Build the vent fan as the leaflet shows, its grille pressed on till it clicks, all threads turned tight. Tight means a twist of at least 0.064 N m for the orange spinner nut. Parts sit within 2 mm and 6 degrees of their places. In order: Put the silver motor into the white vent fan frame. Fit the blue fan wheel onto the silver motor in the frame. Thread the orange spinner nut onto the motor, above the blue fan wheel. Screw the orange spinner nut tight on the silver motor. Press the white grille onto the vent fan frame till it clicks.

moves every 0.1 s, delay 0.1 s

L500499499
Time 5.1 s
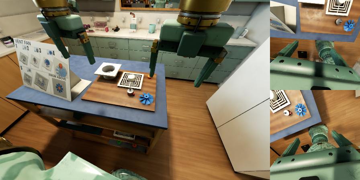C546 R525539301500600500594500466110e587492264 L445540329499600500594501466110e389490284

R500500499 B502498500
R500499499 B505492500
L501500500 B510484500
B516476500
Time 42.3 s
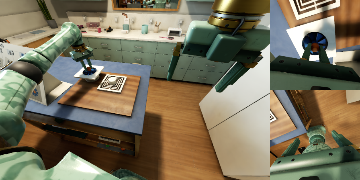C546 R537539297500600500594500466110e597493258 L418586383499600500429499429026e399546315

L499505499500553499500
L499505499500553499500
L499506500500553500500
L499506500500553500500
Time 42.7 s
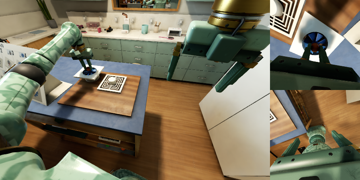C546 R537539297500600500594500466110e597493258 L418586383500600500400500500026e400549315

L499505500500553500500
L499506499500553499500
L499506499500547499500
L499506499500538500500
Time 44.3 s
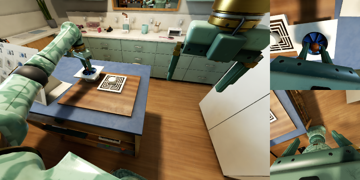C547 R537538297500600500594500466110e597493257 L418586383500600500410500544039e402550315

L500499499499448500500
L500499500499448500500
L500499500500448500500
L500499500500448500500
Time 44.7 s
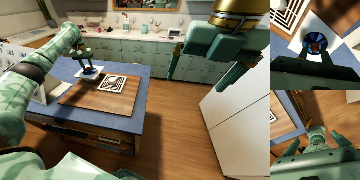C547 R537538297500600500594500466110e597493258 L418586383500600500406500467039e400548315

L500499499499448500500
L500500499499448500500
L500500500500448501500
L500499500500448501500
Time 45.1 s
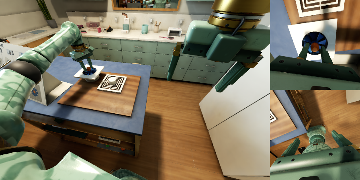C547 R537538297500600500594500466110e597493258 L418586383500600500456499410039e399545314

L500498499500447500500
L500499499500448500500
L500499499499448500500
L500500500499448499500
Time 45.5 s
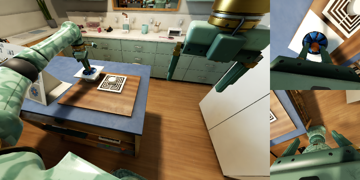C546 R537538297500600500594500466110e597493258 L418585383499600500532500405039e398543314

L500499500500448500500
L500499499500448500500
L500499499500448500500
L500499499499447500500
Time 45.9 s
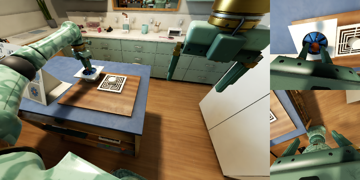C547 R537538297500600500594500466110e597493258 L418585383499600500589501455039e398541314

L500499500500447500500
L500499500500448500500
L499499499500448500500
L500499499500450500500
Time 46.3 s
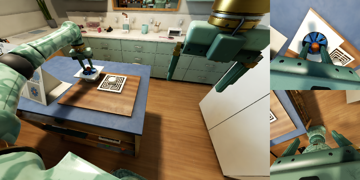C547 R537539297500600500594500466110e597493258 L418585383499600500595501530039e397539314

L500499499500462500500
L500499500500476499461
L500500500500488499500
hold
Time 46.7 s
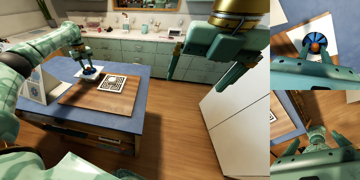C547 R537539297500600500594500466110e597493258 L418585383500600500569500572027e397538314

hold
hold
hold
L500501499500507500500
L500502499500519500500
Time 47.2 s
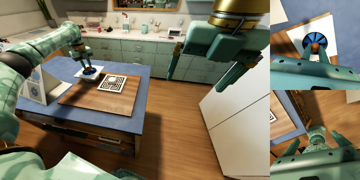C546 R537539297500600500594500466110e597493258 L418585383500600500568500573026e397538314

L500504499500533500500
L500504499500546500500
L500505499500554500500
L500505500500557500500
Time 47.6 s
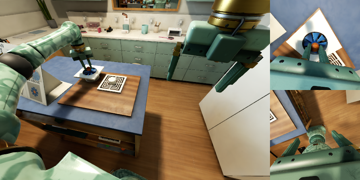C546 R537539297500600500594500466110e597493258 L418585383499600500593501536026e397539314

L499505500500557500500
L499505499500556500500
L499505499500556500500
L499505499500557500500
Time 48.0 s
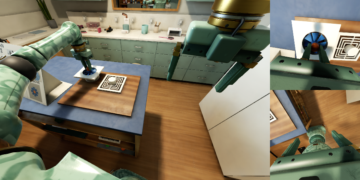C546 R537539297500600500594500466110e597493258 L418585383499600500590501456026e398542314

L499505500500557500500
L499505500500557500500
L499506500500556500500
L499505500501556500500
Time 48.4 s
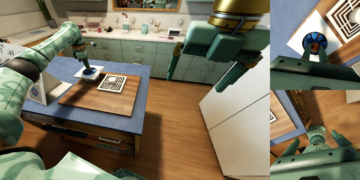C546 R537539297500600500594500466110e597493258 L418585383500600500527500404026e399544315

L498506500501556500500
L499506500500556500500
L499505500500557500500
L499505500500557500500
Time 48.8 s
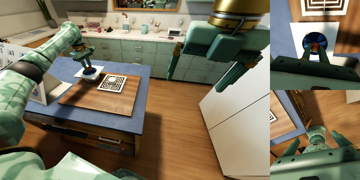C546 R537539297500600500594500466110e597493258 L418585383500600500448500415026e400547315

L499506500500556500500
L499506500500556500500
L499505500500557499500
L499505500500557499500
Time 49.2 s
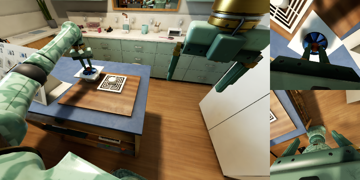C546 R537538297500600500594500466110e597493258 L418585383499600499402499481026e401549316

L499506500500557500500
L500506499500556500500
L500506499500551500500
L500505500499541500500
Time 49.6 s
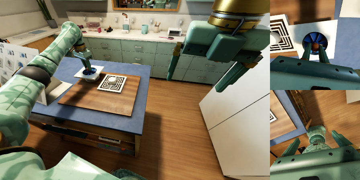C546 R537538297500600500594500466110e597493258 L418585383499600500420499560026e403552316

L500505500499527500500
L500505499500513500500
hold
hold
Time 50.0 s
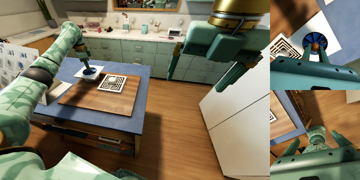C546 R537539297500600500594500466110e597493258 L418585383498600500451499587026e404553316

L500505500499500500500
hold
hold
L500500500
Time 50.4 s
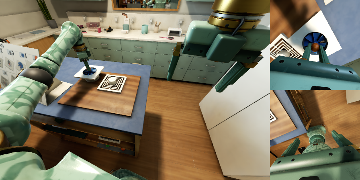C546 R537538297500600500594500466110e597493258 L418585383498600500452499587026e404553316

L500500499500498500513
L500501499500488500500
L500500499500476500500
L500499499500463500500
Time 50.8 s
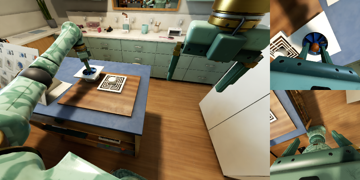C547 R537538297500600500594500466110e597493258 L418586383498600499441500581039e404553315

L500499500500453500500
L500499500500449500500
L500499499500448501500
L500499499500448501500
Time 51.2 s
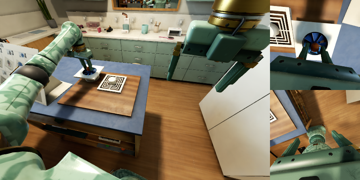C547 R537538297500600500594500466110e597493258 L418585383499600499403499525039e402550315

L500499500501448500500
L500499500501448500500
L500500499500448500500
L500499499500448500500
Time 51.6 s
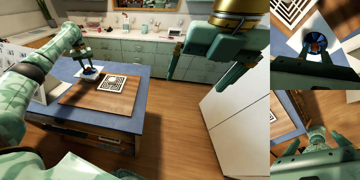C547 R537538297500600500594500466110e597493258 L418585383499600500413499450039e400548315

L500499499500448500500
L500499500500448500500
L500500500500448501500
L500500499500448501500
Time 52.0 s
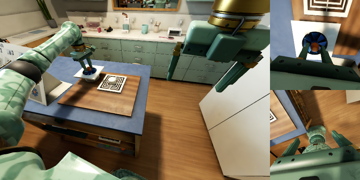C546 R537538297500600500594500466110e597493258 L418585383499600500473499404039e399545314

L500499499500448500500
L500499499500448500500
L500499500500448500500
L500500500500449500500
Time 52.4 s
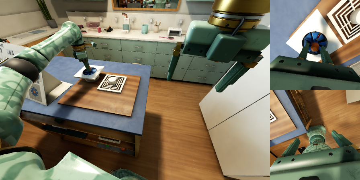C546 R537538297500600500594500466110e597493258 L418585383498600499548500413039e399543314

L500499499500448500500
L500499499500448500500
L500499500500448500500
L500500499500448500500
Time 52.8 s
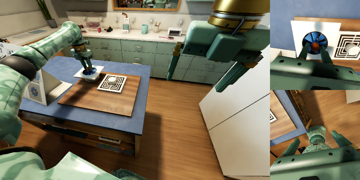C546 R537538297500600500594500466110e597493258 L418585383499600499596501471039e398541314

L500500499500448500500
L500499499500448500500
L500499500500451500500
L500499500500462500500
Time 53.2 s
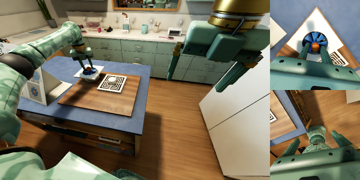C547 R537538297500600500594500466110e597493258 L418585383499600499589501546039e398539314

L500500499500476500461
L500499499500488500500
hold
hold
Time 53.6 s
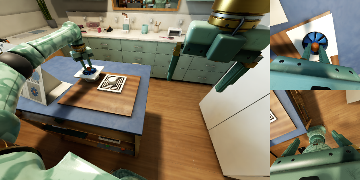C547 R537539297500600500594500466110e597493258 L418586383499600499570501572026e397538314

hold
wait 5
L501500499500507500500
L500502499500519500500
L500504499500533500500
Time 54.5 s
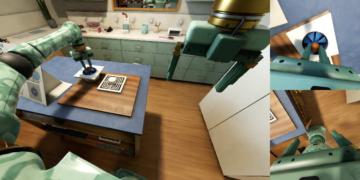C546 R537538297500600500594500466110e597493258 L418586383499600499575502566026e398538314

L500506499500546500500
L500506500500554500500
L500506500499556499500
L500506500499556499500
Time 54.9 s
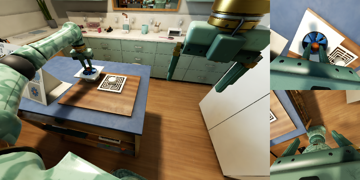C546 R537539297500600500594500466110e597493258 L418586383498600500600502503026e398540314

L500506499499556500500
L500506499499556500500
L500506499499557500500
L500505499499557500500
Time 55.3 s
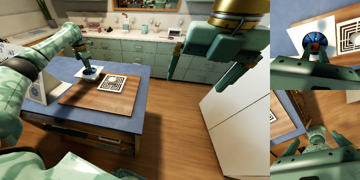C546 R537539297500600500594500466110e597493258 L418586383498600500570501428026e398543314

L500506499499556500500
L500506500499556500500
L500506500499556500500
L500505499500556500500
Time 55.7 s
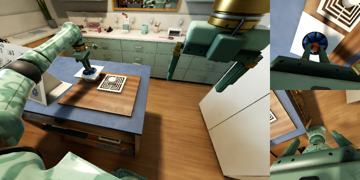C546 R537539297500600500594500466110e597493258 L418586383498600500494500400026e399545315

L500505499500556500500
L500506499500557500500
L500506499499557500500
L500505500499556500500
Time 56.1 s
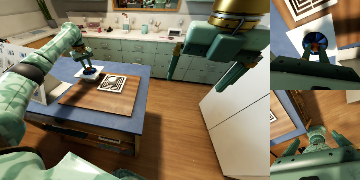C546 R537539297500600500594500466110e597493258 L418586383499600501422500437026e400548315

L500505499499556500500
L500506499500557500500
L500506499500557500500
L500506499499556500500
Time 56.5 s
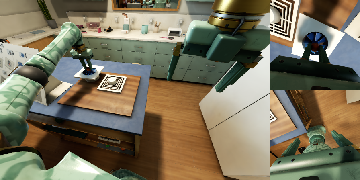C546 R537538297500600500594500466110e597493258 L418586383499600501401499515026e401551315

L499506499499556500500
L499505499499550500500
L499506499499541500500
L499506499499527500500
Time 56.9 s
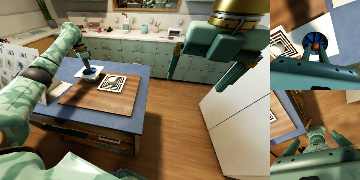C546 R537539297500600500594500466110e597493258 L418586383499600500439500579026e403553316

L499506499499512500500
hold
hold
L499500500
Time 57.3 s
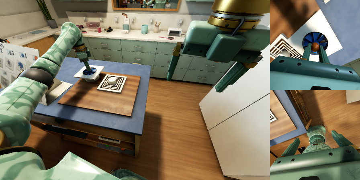C546 R537539297500600500594500466110e597493258 L418586383500600500454500589026e404554316

L499500499499498500513
L500500499500488500500
L500500499500475500500
L500499499500461500500
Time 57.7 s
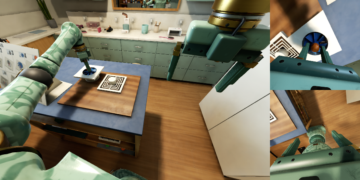C547 R537538297500600500594500466110e597493258 L418586383500600499443500582039e404553316

L500499499499451501500
L500499499499447501500
L500499500500446500500
L500499500500446500500
